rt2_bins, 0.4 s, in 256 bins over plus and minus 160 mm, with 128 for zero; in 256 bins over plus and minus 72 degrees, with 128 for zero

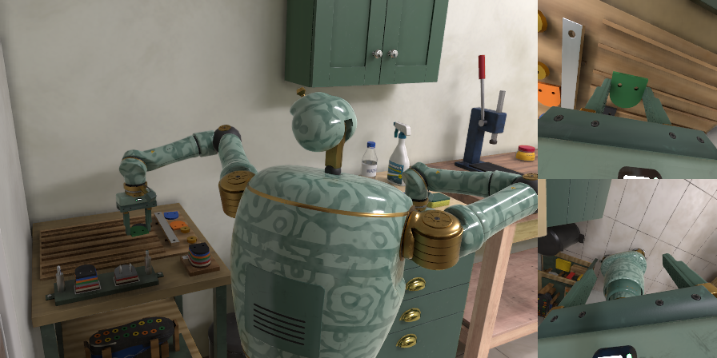R 432 -129 936, 0 0 -100, 0 -100 0, 110. L 107 630 926, -1 1 -100, -88 48 1, 53. Base. Camera -859 -369 1564, 83 46 -33, 49 -87 2

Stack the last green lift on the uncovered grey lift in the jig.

0 128 128 128 128 128 128 0 76 92 151 128 128 123 145 128 128 128
